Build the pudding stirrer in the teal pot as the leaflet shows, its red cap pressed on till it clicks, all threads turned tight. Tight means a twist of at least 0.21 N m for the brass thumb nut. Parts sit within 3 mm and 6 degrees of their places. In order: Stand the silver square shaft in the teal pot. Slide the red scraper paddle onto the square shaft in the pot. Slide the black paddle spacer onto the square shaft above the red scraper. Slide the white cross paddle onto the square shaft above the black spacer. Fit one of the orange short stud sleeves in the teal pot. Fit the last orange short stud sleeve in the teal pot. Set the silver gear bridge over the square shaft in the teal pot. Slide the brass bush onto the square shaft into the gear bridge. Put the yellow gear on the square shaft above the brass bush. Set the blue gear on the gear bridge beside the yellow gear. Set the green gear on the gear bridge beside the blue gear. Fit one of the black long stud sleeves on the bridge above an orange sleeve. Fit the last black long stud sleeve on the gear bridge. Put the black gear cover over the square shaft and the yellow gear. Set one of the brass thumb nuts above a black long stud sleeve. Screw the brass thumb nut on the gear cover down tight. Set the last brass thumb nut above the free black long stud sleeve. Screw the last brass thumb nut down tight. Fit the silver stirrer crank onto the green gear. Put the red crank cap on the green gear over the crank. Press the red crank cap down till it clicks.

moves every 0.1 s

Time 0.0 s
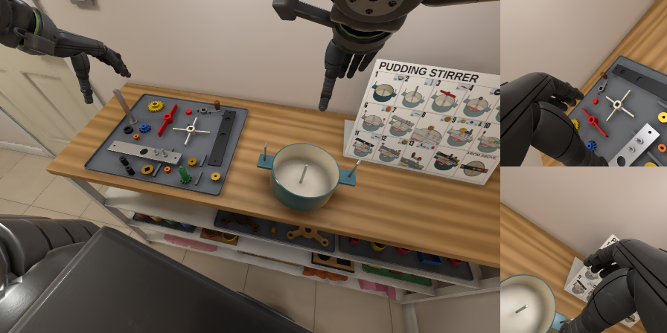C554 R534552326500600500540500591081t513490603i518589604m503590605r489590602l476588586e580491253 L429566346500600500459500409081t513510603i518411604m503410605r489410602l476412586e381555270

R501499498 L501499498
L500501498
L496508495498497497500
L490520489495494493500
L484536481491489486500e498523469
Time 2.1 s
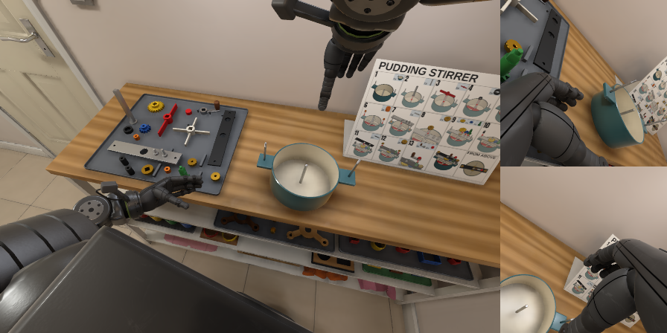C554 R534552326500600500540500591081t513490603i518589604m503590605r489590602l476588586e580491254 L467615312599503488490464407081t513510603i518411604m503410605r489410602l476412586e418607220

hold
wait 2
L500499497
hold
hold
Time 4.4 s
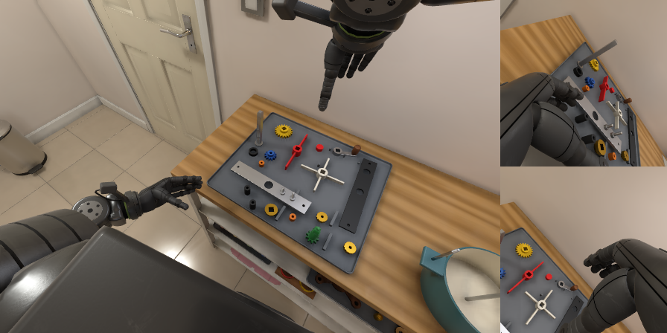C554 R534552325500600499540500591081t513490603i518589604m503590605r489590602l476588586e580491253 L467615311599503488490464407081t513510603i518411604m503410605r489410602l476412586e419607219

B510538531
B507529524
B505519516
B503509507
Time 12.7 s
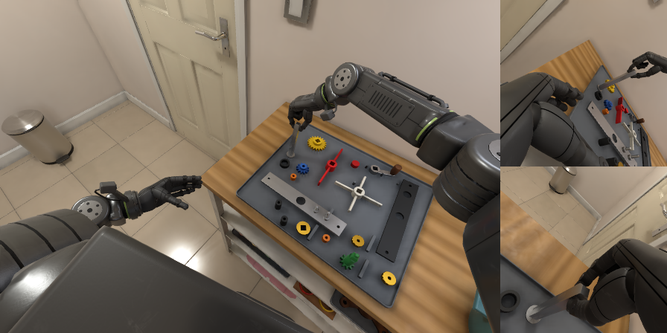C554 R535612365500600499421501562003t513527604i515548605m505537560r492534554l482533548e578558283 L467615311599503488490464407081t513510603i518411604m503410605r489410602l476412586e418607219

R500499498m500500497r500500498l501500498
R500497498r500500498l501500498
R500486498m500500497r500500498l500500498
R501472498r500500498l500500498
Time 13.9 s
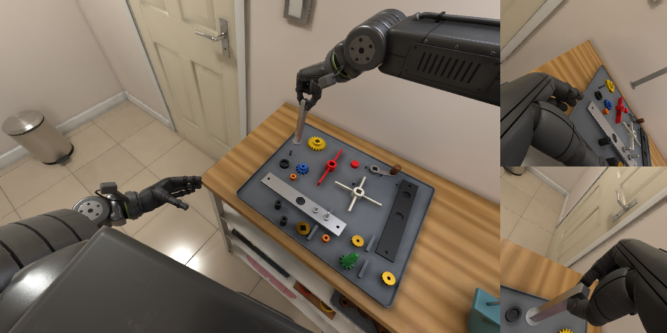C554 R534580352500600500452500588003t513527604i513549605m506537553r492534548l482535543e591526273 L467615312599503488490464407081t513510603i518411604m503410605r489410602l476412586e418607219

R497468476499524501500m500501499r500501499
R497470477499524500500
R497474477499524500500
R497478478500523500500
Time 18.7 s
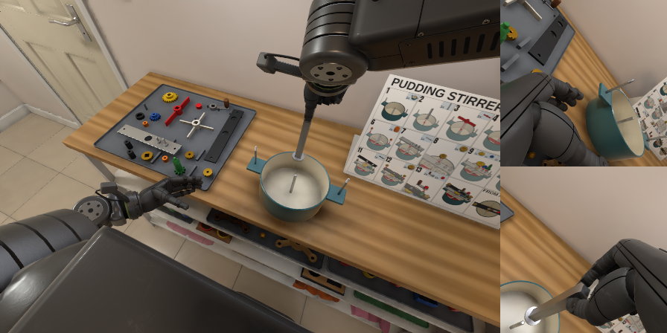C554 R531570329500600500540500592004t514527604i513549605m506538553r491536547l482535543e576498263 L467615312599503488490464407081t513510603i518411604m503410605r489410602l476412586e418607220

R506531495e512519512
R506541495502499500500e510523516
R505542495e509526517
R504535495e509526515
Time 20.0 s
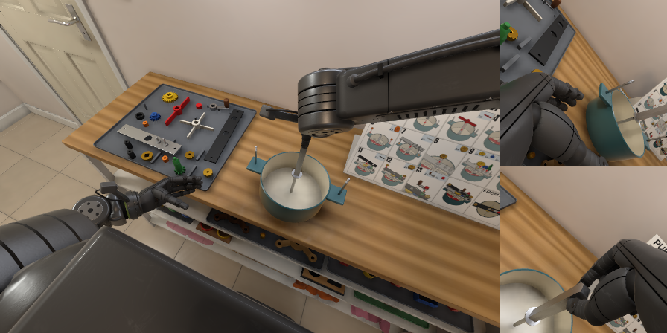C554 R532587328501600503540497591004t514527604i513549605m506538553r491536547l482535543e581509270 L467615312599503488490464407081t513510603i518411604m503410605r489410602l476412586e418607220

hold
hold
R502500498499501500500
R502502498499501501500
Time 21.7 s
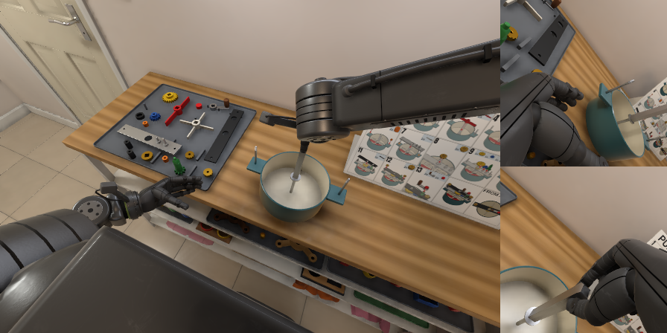C554 R532592328500600503541498591004t514527604i513549605m506538553r491536547l482535543e581512272 L467615312599503488490464407081t513510603i518411604m503410605r489410602l476412586e418607220

R500527498e501520511
R500532499e504528513
R501533499t500515495i503484493e504530513
R501533499e502526511
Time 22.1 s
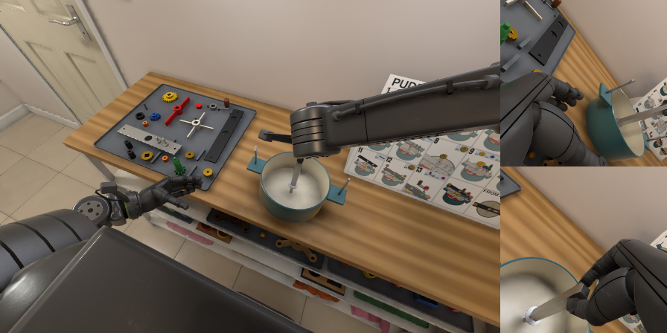C554 R532602328500600502541498591004t513527604i513548605m506538553r491536547l482535543e581520276 L467615312599503488490464407081t513510603i518411604m503410605r489410602l476412586e418607220

R501532498e498522510
R500523498
R500513498
hold
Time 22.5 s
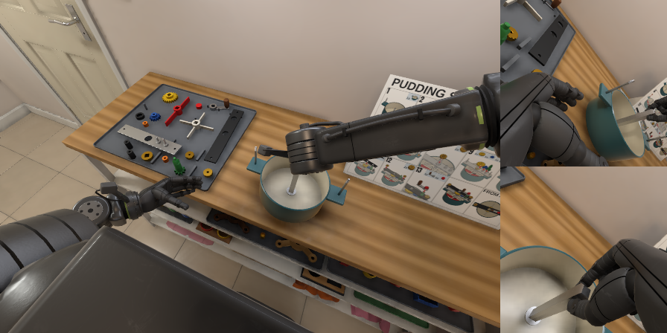C554 R532611328500600503541498591004t512527604i513548605m506538553r491536547l482535543e581526279 L467615312599503488490464407081t513510603i518411604m503410605r489410602l476412586e418607219

hold
hold
R500499498500503500500
R500499498500506500500t502512497i502488496
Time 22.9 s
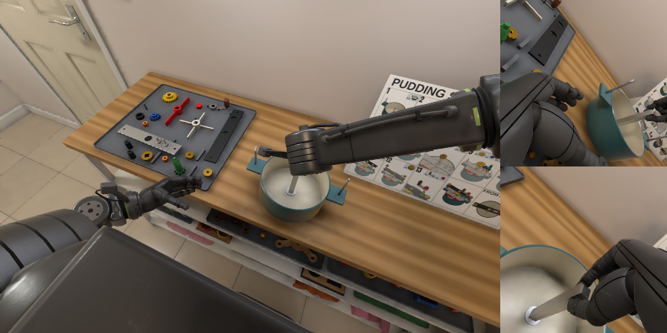C554 R532611328500600503543498590004t512527604i513548605m506538553r491536547l482535543e580526279 L467615312599503488490464407081t513510603i518411604m503410605r489410602l476412586e418607219

Rt501504499i501496499
Rt500499500i500501500
Rt500498500
Rt500498500i500501500
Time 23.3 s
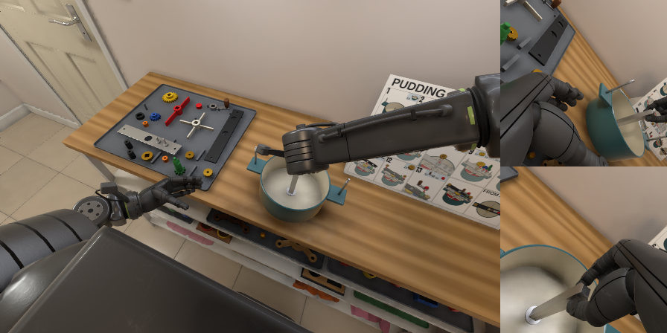C554 R532611328500600502546498589007t512526604i513551606m506538553r491536547l482535543e580527279 L467615312599503488490464407081t513510603i518411604m503410605r489410602l476412586e418607220

Rt500497500i500501500
Rt500494500i499506499m500500501r500499501l500500501
Rt500490500i499512499m500499505l500499503
Rt500492500m500499504r500499505l500499502
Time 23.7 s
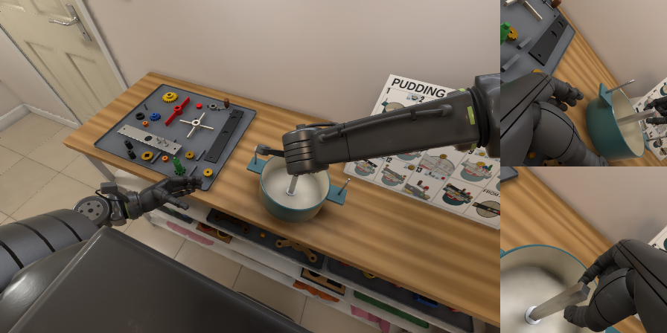C554 R532611328500600502546498589018t512518604i513560605m506537556r491535548l481534545e580527279 L467615312599503488490464407081t513510603i518411604m503410605r489410602l476412586e418607220

Rm500499506r500499504l501498503
Rm500500505l501499503
Rm500500504r500500502
R501498499
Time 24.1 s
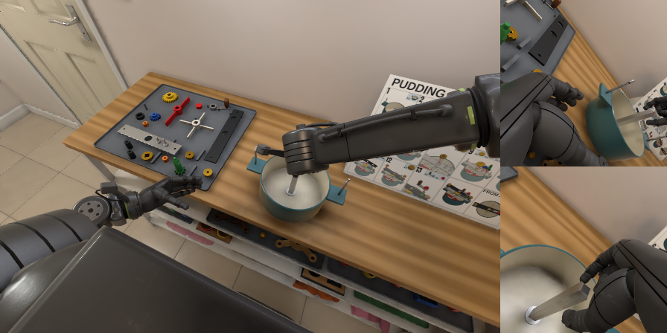C554 R532611328500600502546498589023t512515604i512564605m506537561r491534553l482533548e580527279 L467615312599503488490464407081t513510603i518411604m503410605r489410602l476412586e418607220

R501490499m499500501r500500502l500500502
R501480499
R500471499r500500502
R500468498e503481491
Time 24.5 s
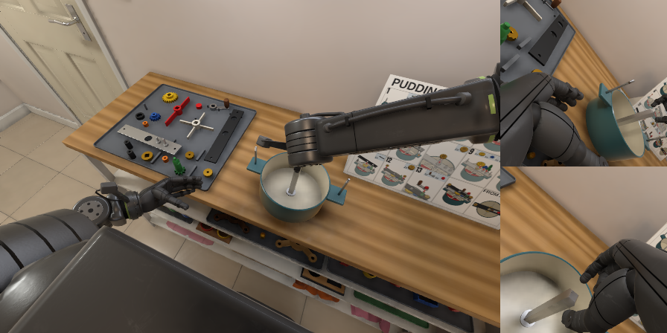C554 R532605328500600503546498589023t512515604i513564605m505537562r491534555l482533550e581524278 L467615312599503488490464407081t513510603i518411604m503410605r489410602l476412586e418607220

R500477498e501484493
hold
R501496499
hold
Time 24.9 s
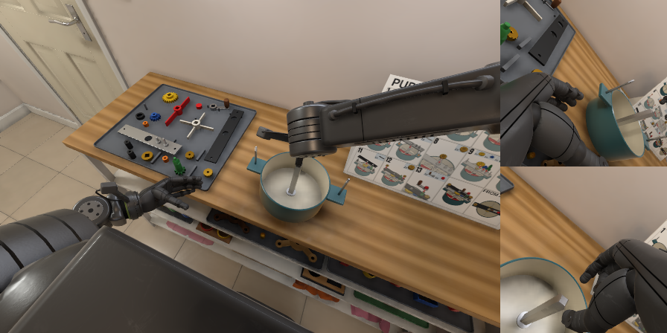C554 R532600328500600502546498589023t512515604i513564605m505537562r491534555l482533550e581520276 L467615312599503488490464407081t513510603i518411604m503410605r489410602l476412586e418607220

hold
hold
B500503500
B499507499
B499512498
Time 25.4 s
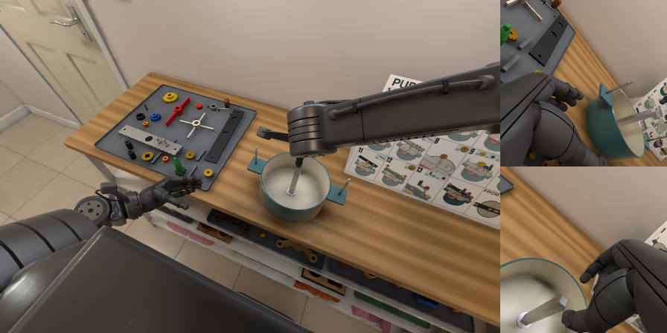C554 R532600328500600503546498589023t512515604i513564605m505537562r491534555l482533550e580520276 L466615312599503488490464407081t513510603i518411604m503410605r489410602l476412586e417607220

B499517497
B498523496
B497528495
B497532494
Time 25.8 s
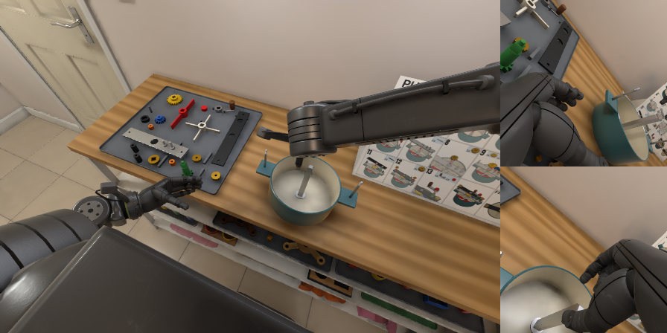C554 R532600328500600502546498589023t512515604i513564605m505537562r491534555l482533550e580520276 L466615312599503488490464407081t513510603i518411604m503410605r489410602l476412586e418607220

B498536493
B497540493
B496545492
B496549491
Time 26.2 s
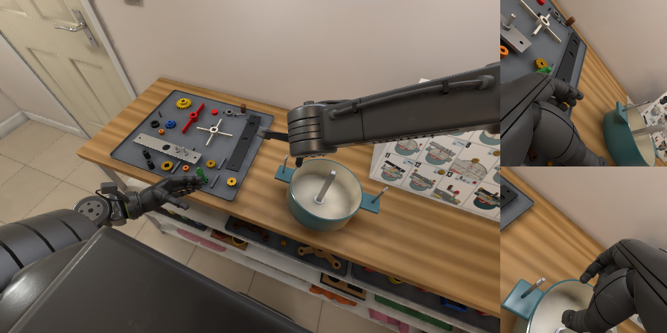C554 R532600328500600502546498589023t512515604i513564605m505537562r491534555l482533550e580520276 L466615312599503488490464407081t513510603i518411604m503410605r489410602l476412586e418607220

B496552491
B496555491
B495558490
B495561489
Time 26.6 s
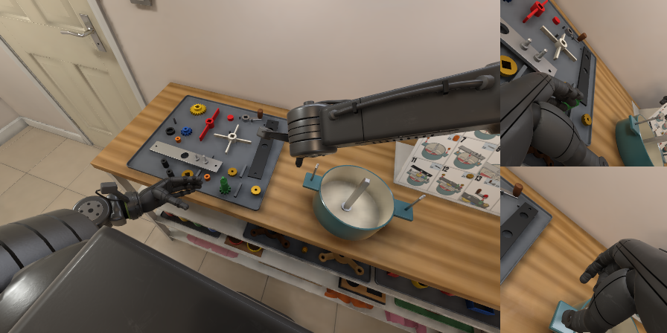C554 R532600328500600503546498589023t512515604i513564605m505537562r491534555l482533550e581520276 L467615312599503488490464407081t513510603i518411604m503410605r489410602l476412586e418607220

B495564488
B495566488
B495567488
B495568488
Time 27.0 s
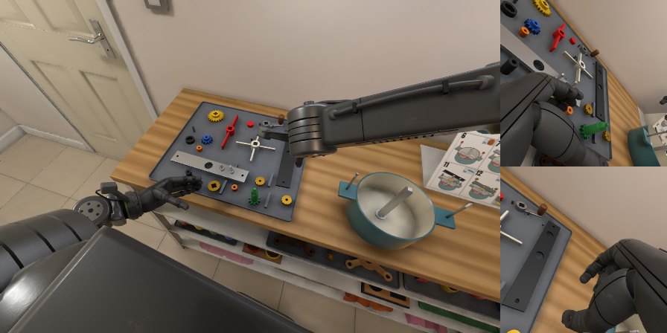C554 R532600328500600502546498589023t512515604i513564605m505537562r491534555l482533550e581520276 L467615312599503488490464407081t513510603i518411604m503410605r489410602l476412586e418607220

B495569488
B495570488
B495570487
B495570487
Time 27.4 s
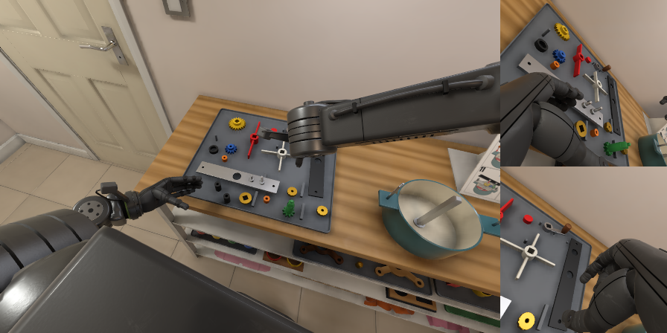C554 R532600328500600502546498589023t512515604i513564605m505537562r491534555l482533550e581520276 L467615312599503488490464407081t513510603i518411604m503410605r489410602l476412586e418607220

B494569488
B494568488
B495567488
B496565488
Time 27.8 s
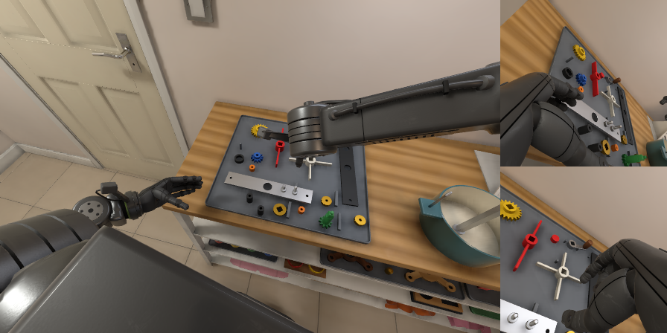C554 R533600328500600503546498589023t512515604i513564605m505537562r491534555l482533550e581520276 L467615312599503488490464407081t513510603i518411604m503410605r489410602l476412586e419607220

B495563489
B495560489
B495558490
B496555490
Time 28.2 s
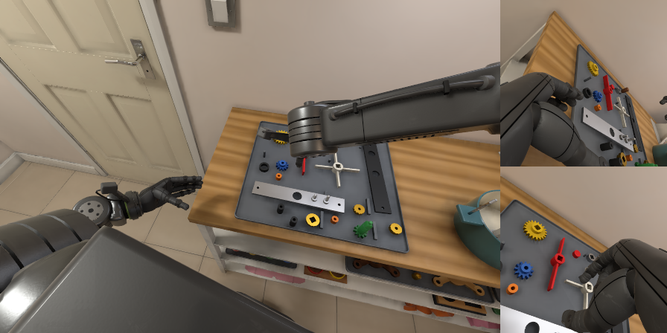C554 R533600328500600502546498589023t512515604i513564605m505537562r491534555l482533550e581520276 L467615312599503488490464407081t513510603i518411604m503410605r489410602l476412586e419607220

B496551491
B496547492
B496544492
B497540493
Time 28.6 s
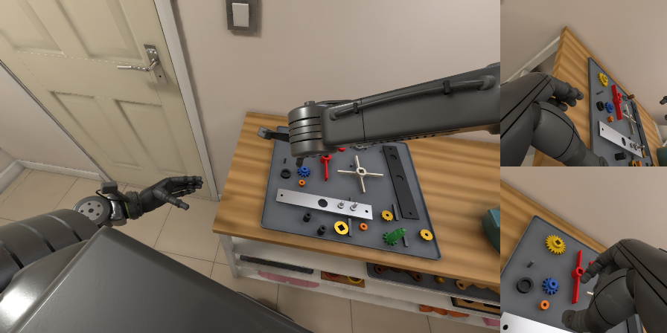C554 R533600328500600502546498589023t512515604i513564605m505537562r491534555l482533550e580520276 L467615312599503488490464407081t513510603i518411604m503410605r489410602l476412586e417607220

B497535494
B498530495
B498526495
B498521496
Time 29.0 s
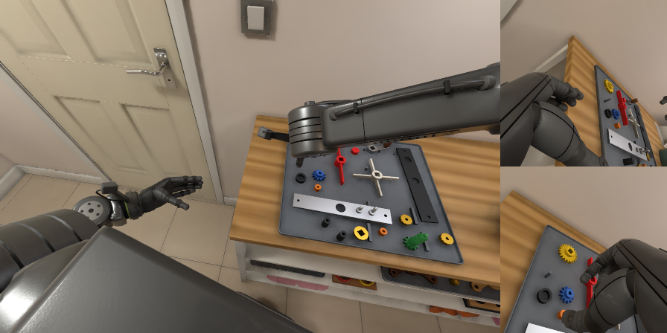C554 R533600328500600502546498589023t512515604i513564605m505537562r491534555l482533550e582520276 L467615312599503488490464407081t513510603i518411604m503410605r489410602l476412586e419607220

B498516497
B499511498
R501499498 B500506499
hold
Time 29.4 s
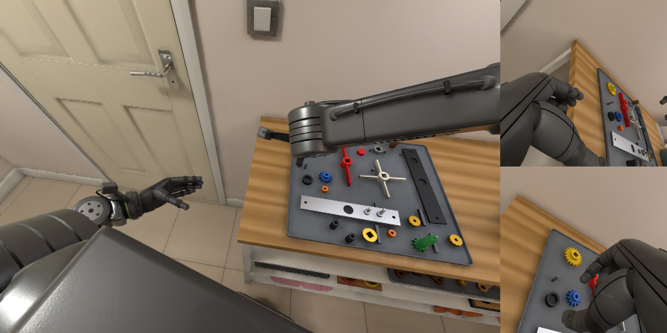C554 R533600328501600502546498589023t512515604i513564605m505537562r491534555l482533550e582520276 L467615312599503488490464407081t513510603i518411604m503410605r489410602l476412586e419607220

hold
hold
hold
hold
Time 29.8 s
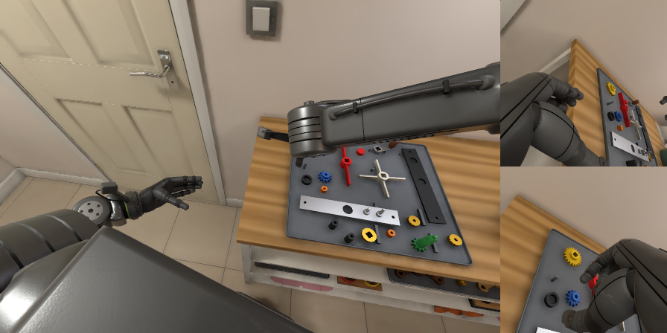C554 R532600328500600503546498589023t512515604i513564605m505537562r491534555l482533550e581520276 L467615312599503488490464407081t513510603i518411604m503410605r489410602l476412586e418607220

hold
hold
hold
Ri500500501
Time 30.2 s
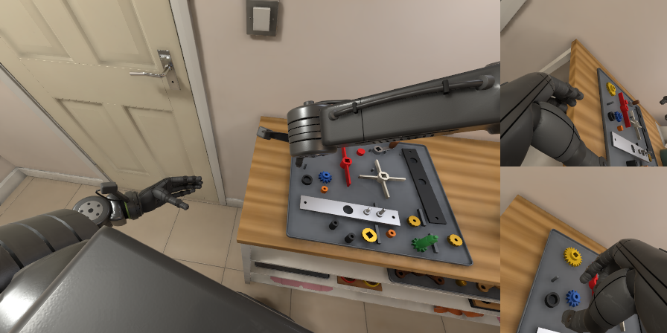C554 R532600328500600502546498589023t512515604i513564605m505537562r491534555l482533550e581520276 L467615312599503488490464407081t513510603i518411604m503410605r489410602l476412586e418607220

Rt500497501i501504501m500500504
Rt500490501i501509501m500503518
Rt500482500i503518500m499521536
Rt501479498i506520499m500541536
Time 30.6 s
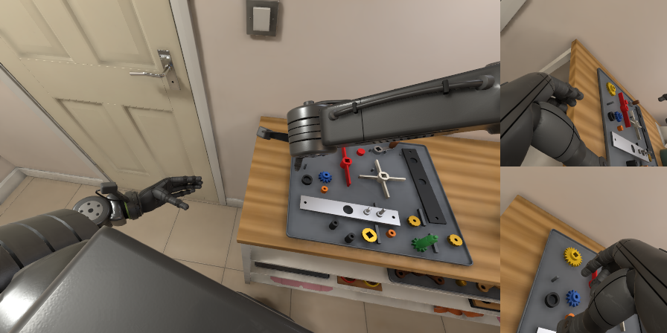C554 R532600328500600502546498589049t512501605i515579606m503547592r491534555l482533550e581520276 L467615312599503488490464407081t513510603i518411604m503410605r489410602l476412586e418607220

Rt501484498i505513499m500548522
Ri504507498m502530506
Rm501515500
hold
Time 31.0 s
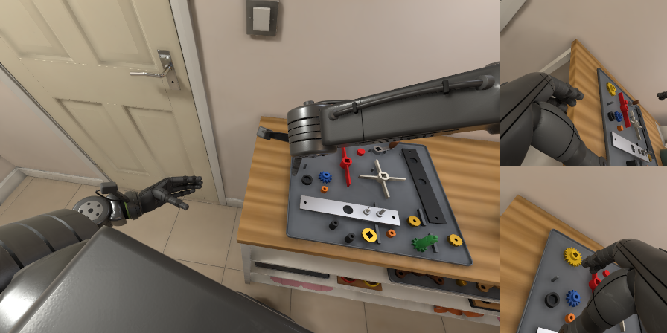C554 R532600328500600502546498589081t513489603i520586605m505588605r491534555l482533550e581520276 L467615312599503488490464407081t513510603i518411604m503410605r489410602l476412586e418607220

R502499499500501501500t500503501i500499500m500496500
R509499503502507503500t500508501i500493500m500488500
R517499507503514506500t500511501i500491499m500487500
R526500512505520507500t500512500i500492499m500487500
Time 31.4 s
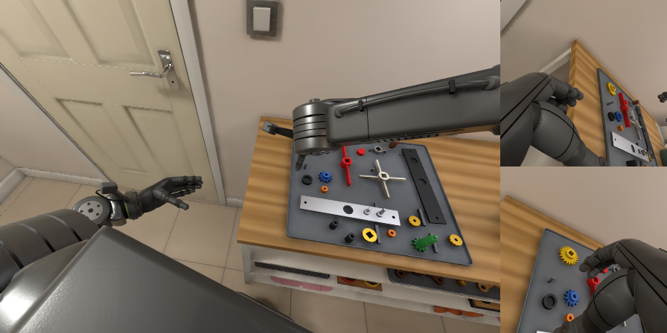C554 R536600330496600505554498584065t513499605i519577605m505576605r491534555l482533550e583521276 L467615312599503488490464407081t513510603i518411604m503410605r489410602l476412586e418607220

R531500514506522508500t500512500i501492499m500489500
R535500516507522508500t499511500m500495500
R537502517507522507500t500506500i500495500m500496500e515508495
R539508518507522507500t500504500i500495500m500498500e512510497
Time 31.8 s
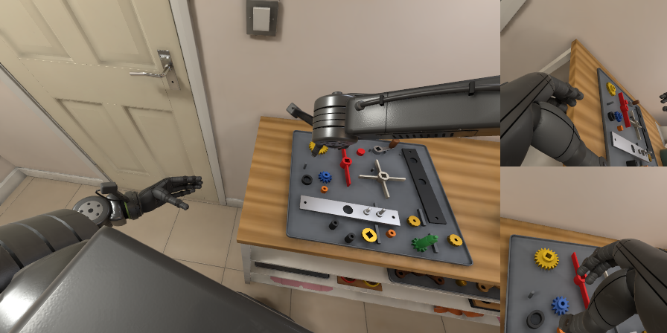C554 R547601337490598514575498566046t513510604i520570605m505568605r491534555l482533550e588524274 L467615312599503488490464407081t513510603i518411604m503410605r489410602l476412586e418607220

R539516519508522506500t500504500i500497500m500497500
R540526519508522506500t500501500m500499500
R542533520509522505500t500504500i500498500m500498500
R543537520509522505500t500499500i500499500m500501500
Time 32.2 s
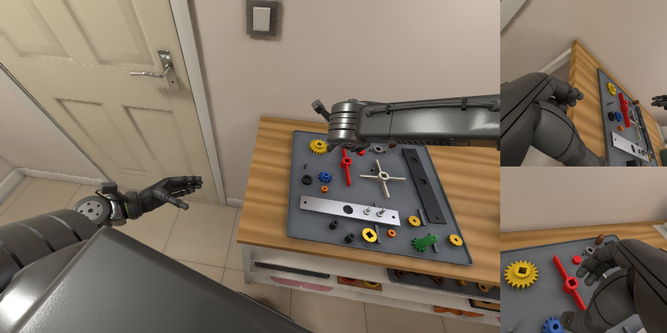C554 R561610344488596526590500544040t513513605i520566605m505565605r491534555l482533550e592531275 L467615312599503488490464407081t513510603i518411604m503410605r489410602l476412586e418607220

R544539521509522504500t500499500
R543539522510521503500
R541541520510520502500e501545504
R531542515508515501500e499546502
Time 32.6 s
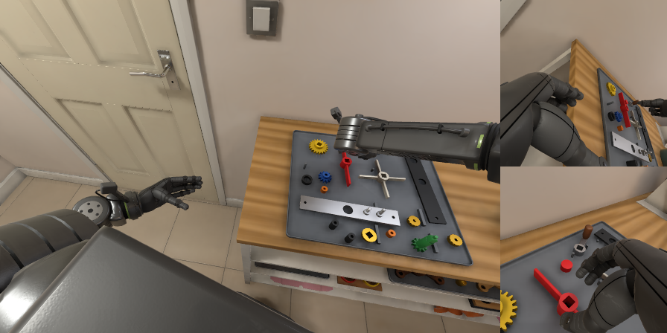C554 R576624352492592539598500521042t513512604i520566605m505567605r491534555l482533550e593545276 L467615312599503488490464407081t513510603i518411604m503410605r489410602l476412586e418607220

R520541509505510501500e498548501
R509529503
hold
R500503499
